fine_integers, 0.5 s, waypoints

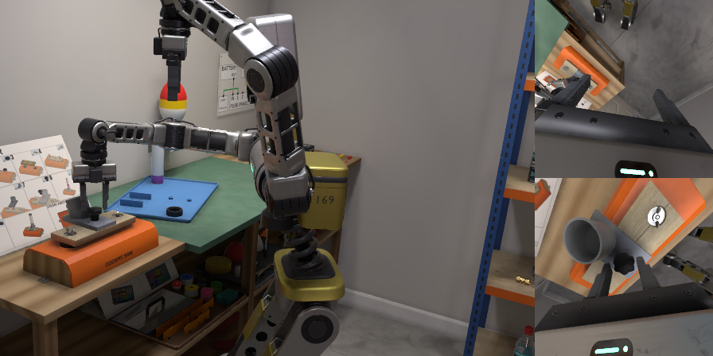R 528 -102 155, 0 1 -100, -95 -30 0, 44. L 308 147 514, 0 0 -100, 0 100 0, 110. Base. Camera 241 1430 696, -11 -95 -28, -99 10 7
52826,-10232,15480,-25332,18516,83,4382,30804,14731,51406,-6,-31409,44,11000,0,0,0

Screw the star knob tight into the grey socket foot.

52899,-10271,16777,-31322,2256,106,4382,30793,14737,51413,-6,-31410,46,11000,-3,-1,-1
